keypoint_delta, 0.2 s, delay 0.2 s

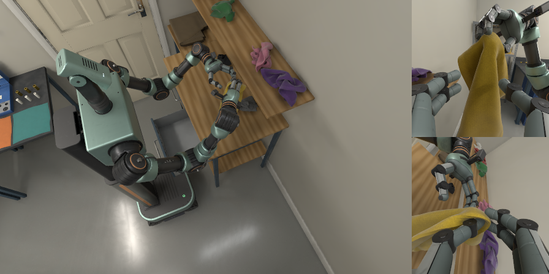R 64 817 648, 15 31 94, 46 -86 21, 0, tips 0 -1 143, 12 15 146, -12 14 147. L 40 880 713, 52 3 -85, -85 0 -52, 58, tips 0 37 145, 12 -38 146, -12 -38 146. Base. Camera 2148, -6 90 44, 100 6 0

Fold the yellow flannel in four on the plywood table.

R500500500500500500500500500t500516490i500485494m500482492 L514500474495501497503501502t500503501i500499501m500499501 B500500500
